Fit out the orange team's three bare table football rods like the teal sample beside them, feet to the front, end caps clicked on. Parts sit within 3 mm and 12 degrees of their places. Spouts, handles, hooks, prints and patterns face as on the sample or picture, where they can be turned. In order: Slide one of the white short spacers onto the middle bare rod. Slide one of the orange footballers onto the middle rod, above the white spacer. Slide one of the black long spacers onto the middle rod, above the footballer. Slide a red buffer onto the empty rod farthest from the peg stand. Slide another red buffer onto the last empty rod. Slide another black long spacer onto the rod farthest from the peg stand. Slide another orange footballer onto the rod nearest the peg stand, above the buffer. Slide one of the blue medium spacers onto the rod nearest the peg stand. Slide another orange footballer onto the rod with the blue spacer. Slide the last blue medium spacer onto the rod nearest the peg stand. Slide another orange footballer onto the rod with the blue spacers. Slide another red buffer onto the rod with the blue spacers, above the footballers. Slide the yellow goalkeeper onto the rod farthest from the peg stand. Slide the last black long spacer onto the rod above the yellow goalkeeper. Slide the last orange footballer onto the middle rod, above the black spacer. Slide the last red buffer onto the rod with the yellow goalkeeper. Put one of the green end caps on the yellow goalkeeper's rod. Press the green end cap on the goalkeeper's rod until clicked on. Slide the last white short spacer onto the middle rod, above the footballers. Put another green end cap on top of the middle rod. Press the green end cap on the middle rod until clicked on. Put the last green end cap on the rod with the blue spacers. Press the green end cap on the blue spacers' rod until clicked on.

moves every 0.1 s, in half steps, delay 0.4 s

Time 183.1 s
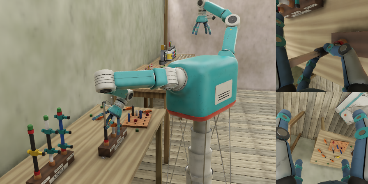C516 R618530745499600500430500428126t500427623i572500623m500572623r428500623e659513698 L454644575450575457460524588017t500514623i582500619m500484624r418500619e461570536

L499394498511496488500i509500493r491500493
L498402497519494481500i506500495r494500495
L498418497523494476500i504500497r496500497
L498434497526494474500r497500498
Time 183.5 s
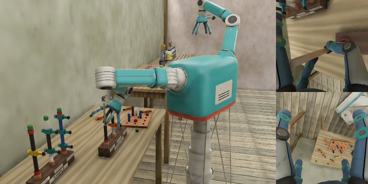C516 R618530745499600500430500428126t500427623i572500623m500572623r428500623e659513698 L454631575451576458460523589031t500522623i587500615m500478623r413500615e464562530

L498438497526494474500i501500499
L494436502524492475500
L484440527519486481500i501500499
L471448554513480487500i502500498
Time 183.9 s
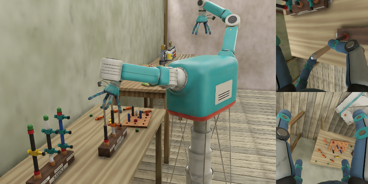C516 R618530745499600500430500428126t500427623i572500623m500572623r428500623e659513698 L454612574464588468460517590035t500524623i595500609m500476623r405500609e474552519

L461468580507478493500e449498576
L457488592507480496500i503500497e446504590
L456504595505480497500e451508593
L457518592507478496500e457520589
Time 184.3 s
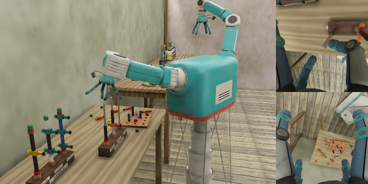C516 R618530745499600501430500428126t500427623i572500623m500572623r428500623e659513698 L452599578481596481454509588035t500524623i594500610m500476623r404500608e474550519

L460538585508478497500i502500498e466524581
L464560573509478496500
L472578556508478497500
L479590542508480497500
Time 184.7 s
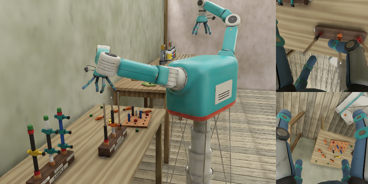C516 R618530745499600500430500428126t500427623i572500623m500572623r428500623e660513698 L442598598489598483441508581035t500524623i594500610m500476623r404500609e464551539

L484596534508482497500
L484598531508480497500
L486600530509480499500
L486598530509482499500i502500498
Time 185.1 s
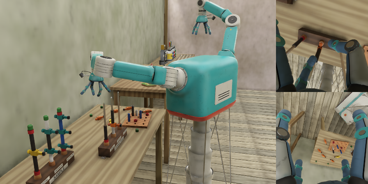C516 R618530745499600500430500428126t500427623i572500623m500572623r428500623e659513698 L436612613494599487429505570035t500524623i594500611m500476623r404500609e459559551

L486598530509482499500
L486596530509482499500
L486598530507482500500i502500498
L485596529507482500500
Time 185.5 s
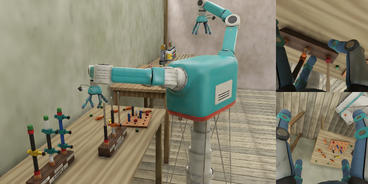C516 R618530745499600500430500428126t500427623i572500623m500572623r428500623e659513698 L432634620498600492419503559035t500524623i593500611m500476623r404500609e457570557

L487580525507484500500
L492560517506488498500i502500498
L497532509503492501500i504500496
L499510503
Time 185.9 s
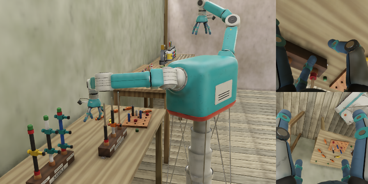C516 R618530745499600500430500428126t500427623i572500623m500572623r428500623e659513698 L429656627500600497412501548035t500524623i592500612m500476623r404500609e457583566

L500496500501500502500
hold
B501500498
B507500490
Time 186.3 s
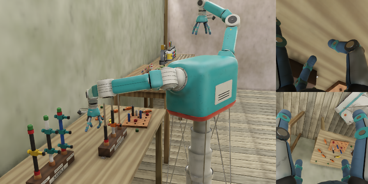C516 R618530745499600500430500428126t500427623i572500623m500572623r428500623e659513698 L427667631500600500409500541035t500524623i592500613m500476623r404500609e458588570

B517500474
R499500503 L499500506 B528499455
L500500507 B538498440
B543497431
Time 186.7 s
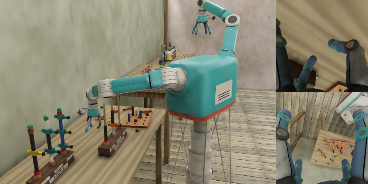C516 R618530745499600500430500429126t500427623i572500623m500572623r428500623e659513698 L427667631500600500409500541035t500524623i592500612m500476623r404500609e457588571

R501498502 L500498503 B544495433
B541494443
L501498499 B533492465
B522490488
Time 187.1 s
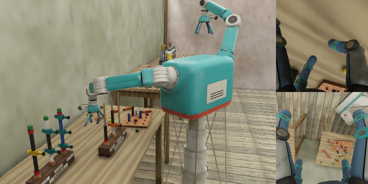C516 R627530750499600501421500438126t500427623i572500623m500572623r428500623e662513697 L422667662500600501415500552035t500524623i592500612m500476623r404500609e443588603

R497496495 L498496490 B510489509
R500494490
hold
hold
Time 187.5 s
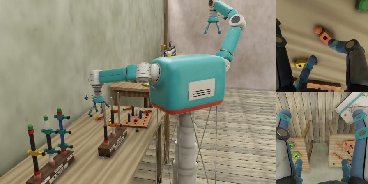C516 R642531751500600500411500455126t500427623i572500623m500572623r428500623e666514693 L424667705500600500427500568035t500524623i592500612m500476623r404500609e434588638

hold
hold
hold
hold
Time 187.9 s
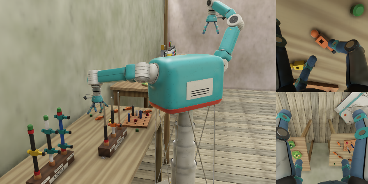C516 R638530753500600501412500452126t500427623i572500623m500572623r428500623e664513696 L422667701500600500425500566035t500524623i592500612m500476623r404500609e433588633

hold
hold
L503538497 B500500500
L505572497500498500500
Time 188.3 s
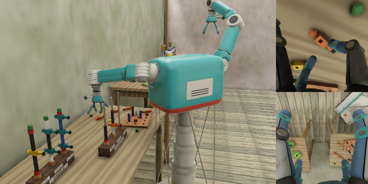C516 R638530754500600501412500453126t500427623i572500623m500572623r428500623e664513696 L422667701500600500425500566035t500524623i592500612m500476623r404500609e433588634

L505570497
L501540498
L501518498
hold
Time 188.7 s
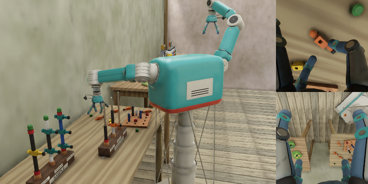C516 R638530754500600501412500453126t500427623i572500623m500572623r428500623e664513696 L422672701500600500425500566035t500524623i592500612m500476623r404500609e435593635

hold
hold
Lt500495500m500505500
hold
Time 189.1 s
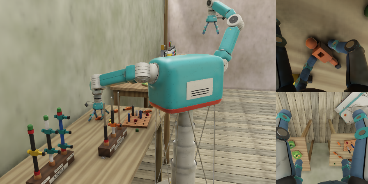C516 R638530754500600501412500453126t500427623i572500623m500572623r428500623e664513696 L423681701500600500424500565035t500524623i592500612m500476623r404500609e436596636

Lt500495500m500505500
Lt500495500m500505500
Lt500495500m500505500
Lt500495500m500505500
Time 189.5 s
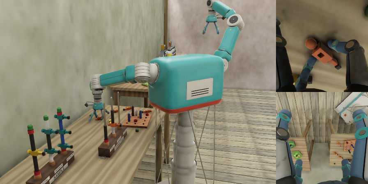C516 R638530754500600501412500453126t500427623i572500623m500572623r428500623e664513696 L423681701500600500424500565030t500521623i592500612m500478623r404500609e436596636

Lt500495500m500505500
Lt500497498m500505498
Lt500494496i502500498m500510494r502500502
Lt500491494i499500501m500515491r505500504
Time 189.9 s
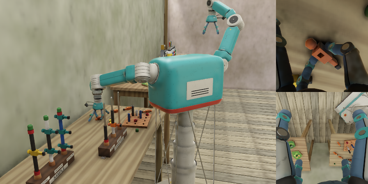C516 R638530754500600501412500453126t500427623i572500623m500572623r428500623e664513696 L423681701500600500424500565019t500515624i592500612m500483623r404500609e436596636

L501484498i497500503m500513493r507500505
L501458498500502500500i496500503r505500504
L508432496500508500500i496500503r505500504
L521414491500520500500i496500503r506500504
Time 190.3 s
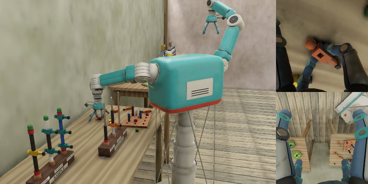C516 R638530754500600501412500453126t500427623i572500623m500572623r428500623e664513696 L422681701500600500424500565016t500514623i591500613m500485623r405500609e436596636

L527410486500530500500
L531418484500534500500r506500504
L534428484498536499500r506500503
L535432483498536499500
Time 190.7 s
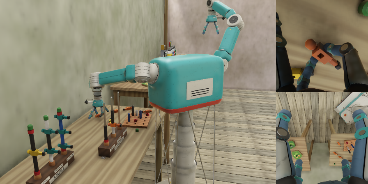C516 R638530754500600500412500452126t500427623i572500623m500572623r428500623e664513696 L424671700500600500427500569016t500514623i587500616m500485622r411500615e433589632

L534434484500536500500
L534434484500536500500r504500502
L534434484500536500500
L534434484498536499500
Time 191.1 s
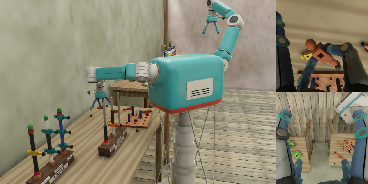C516 R638530754500600500412500452126t500427623i572500623m500572623r428500623e664513696 L431654697500600500447500585016t500514623i585500618m500485622r419500620e430579627

L535434483498538499500
L534434484501538498500
L534434484501536498500
L536432486500536500500
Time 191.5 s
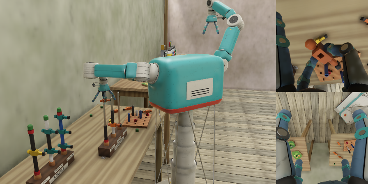C516 R638530754500600500412500452126t500427623i572500623m500572623r428500623e664513696 L438641694500600500472500596016t500514623i585500618m500485622r423500621e428572622

L534434484497536500500
L534434484500536500500
L534436484500536500500
L535434483500536500500e504468493
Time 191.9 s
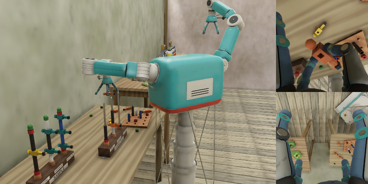C516 R638530754500600501412500452126t500427623i572500623m500572623r428500623e664513696 L445627690500600501499499600016t500514623i585500618m500485622r424500622e428566619

L534434484498536499500e505466497
L534434484498536499500
L531440484500532500500
L526450488500526500500
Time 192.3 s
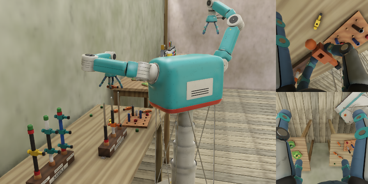C516 R638530754500600501412500452126t500427623i572500623m500572623r428500623e664513696 L452613687500600500526500596016t500514623i585500618m500485622r424500622e429560618

L518466491500518500500
L508484496
hold
hold
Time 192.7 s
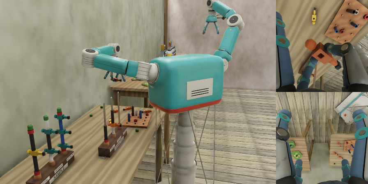C516 R638530754500600501412500453126t500427623i572500623m500572623r428500623e664513696 L459601684500600500549500587016t500514623i585500618m500485622r424500622e430554618

hold
B499500501
B493500509
B483500525
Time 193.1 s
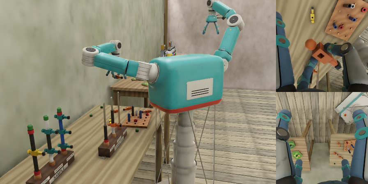C516 R638530754500600501412500452126t500427623i572500623m500572623r428500623e664513696 L461598683500600500554500584016t500514623i585500618m500485622r424500622e430554618

L502494491 B471500542
R504494490 B462500554
R503496494 B458502562
L500498500 B458503567
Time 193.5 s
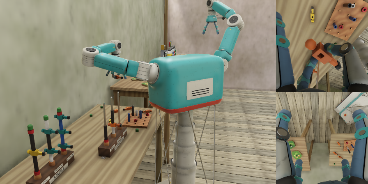C516 R636531754500600500413500451126t500427623i572500623m500572623r428500623e663513697 L461598680500600500552500585016t500514623i585500618m500485622r424500622e432554610

R496500504 B462503570
B468503566
L500498500 B479505552
hold
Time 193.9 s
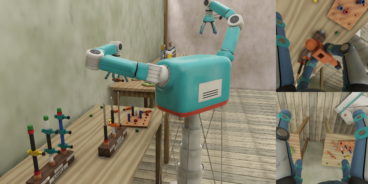C516 R630530748499600501420500440126t500427623i572500623m500572623r428500623e663513695 L465597651500600500541500591016t500514623i585500618m500485622r424500622e446554578

R495500503 L495502503
hold
R512498500 L507494503
hold
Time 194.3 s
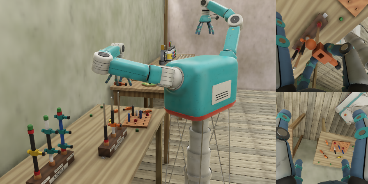C516 R620530744499600501428500430126t500427623i572500623m500572623r428500623e658513697 L469597627500600500529500596016t500514623i585500618m500485622r424500622e457554555

hold
hold
hold
hold
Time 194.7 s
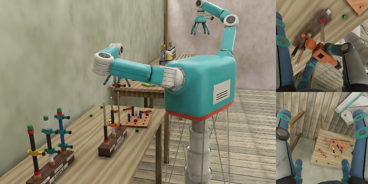C516 R617530745499600500430500429126t500427623i572500623m500572623r428500623e658513698 L468598625500600500527500596016t500514623i585500618m500485622r424500622e458554554

hold
L504506500501502497500t500491496m500511495 B500500500
L506516501t500492497m500509496
L503526501t500493497m500508497
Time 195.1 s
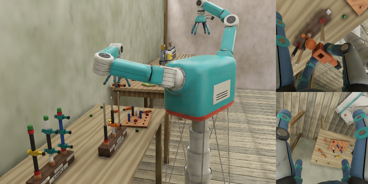C516 R616530746499600500430500429126t500427623i572500623m500572623r428500623e658513698 L468598626500600500527500596016t500514623i585500618m500485622r424500622e458554554

L503530498t500494497
L505532497i501500499m500508497r498500499
L502534499
L500536500t500495498i502500498m500508497r497500498
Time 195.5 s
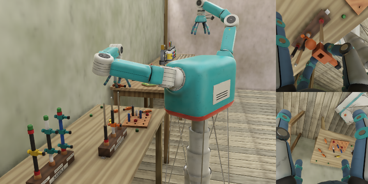C516 R616530746500600500430500429126t500427623i572500623m500572623r428500623e657513698 L468600626502600500528499596016t500514623i585500618m500485623r424500622e457555554

L500536500r497500498
L503528498499500513500i505500497r497500498
L503518498498500527500m500507497r497500499
L506514498498502534500
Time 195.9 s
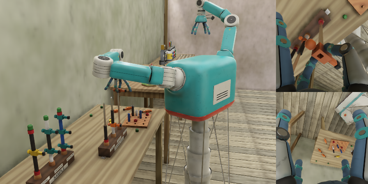C516 R616530746499600500430500429126t500427623i572500623m500572623r428500623e658513698 L468608626502600500528499596017t500514623i583500619m500484623r423500621e456558554

L506512498498502534500m500506497r498500499
L506512498497502533500i502500498
L506514498497502533500
L505516497498504534500
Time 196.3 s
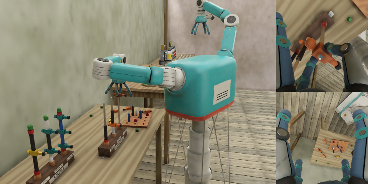C516 R616530746499600500430500429126t500427623i572500623m500572623r428500623e658513698 L468614626489599499528504596017t500515623i585500617m500485623r419500619e456560556

L503516498498504534500
L503514498497504533500
L503516498497506533500e503508546
L503516498497506533500e504500547
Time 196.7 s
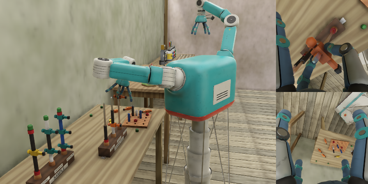C516 R616530746499600500430500429126t500427623i572500623m500572623r428500623e658513698 L469617626465594498527512595017t500514623i585500618m500484623r418500619e456560562

L503520498498506530500e509494551
L503540498499504520500e509496547
L501564497e502514532
Re503498501 L501572497
